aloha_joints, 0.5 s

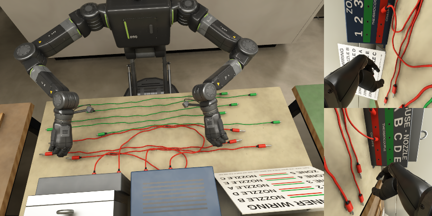R joints 86 55 -82 98 34 -69 18, 616 -360 83, 26 -62 -75, 93 36 2, 14, tips 15 26 124, 15 68 125, 7 44 74, -10 40 66, -21 39 59. L joints 81 48 -75 98 30 -77 19, 618 310 83, 24 61 -76, -94 33 -3, 13, tips 15 -27 124, 15 -67 125, 6 -43 74, -10 -40 66, -21 -39 60. Torso joints 245. Base. Camera 881 63 887, -47 1 -88, 6 100 -2
[1.409, 0.832, -1.304, 1.718, 0.530, -1.352, 0.336, 0.14, 0.015, -0.027, 0.124, 0.015, -0.067, 0.125, 0.006, -0.043, 0.074, -0.010, -0.040, 0.066, -0.021, -0.039, 0.060, 1.499, 0.960, -1.435, 1.718, 0.594, -1.203, 0.306, 0.15, 0.015, 0.026, 0.124, 0.015, 0.068, 0.125, 0.007, 0.044, 0.074, -0.010, 0.040, 0.066, -0.021, 0.039, 0.059, 0.245, 0.000, 0.000, 0.000]

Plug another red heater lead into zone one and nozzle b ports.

[1.381, 0.821, -1.294, 1.608, 0.499, -1.512, 0.510, 0.14, 0.015, -0.027, 0.124, 0.015, -0.067, 0.126, 0.006, -0.044, 0.074, -0.010, -0.040, 0.065, -0.021, -0.039, 0.060, 1.457, 0.948, -1.406, 1.587, 0.587, -1.360, 0.484, 0.15, 0.015, 0.026, 0.124, 0.015, 0.067, 0.125, 0.007, 0.044, 0.074, -0.010, 0.041, 0.065, -0.021, 0.039, 0.059, 0.245, 0.000, 0.000, 0.000]
